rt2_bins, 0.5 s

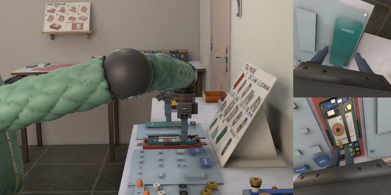R 649 355 859, 0 0 -100, -14 99 0, 16. L 548 597 867, 0 0 -100, -23 97 0, 84. Camera 856 -1072 1269, -23 96 -19, 97 23 -3

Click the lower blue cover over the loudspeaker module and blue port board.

0 128 128 126 129 128 130 255 128 128 128 128 128 128 60
